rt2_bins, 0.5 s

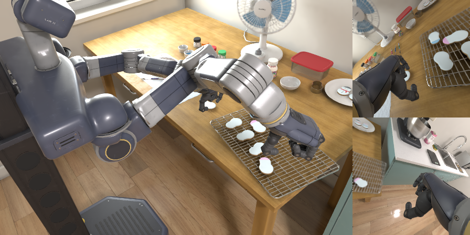R 349 -540 290, -1 0 -100, 82 -57 -1, 32, tips 15 15 108, 15 80 110, 6 43 74, -10 40 66, -21 39 59. L 532 -81 51, 3 -1 -100, -99 -10 -3, 31, tips 16 -15 107, 16 -79 108, 6 -44 74, -10 -40 66, -21 -39 60. Camera -77 -774 778, 41 65 -64, 81 -59 -7

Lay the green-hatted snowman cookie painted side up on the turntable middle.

0 128 128 128 128 128 128 169 128 128 128 128 128 128 128 128 128 128 128 128 128 128 128 134 178 126 130 134 162 173 128 128 128 128 128 128 128 128 128 128 128 128 128 128 128
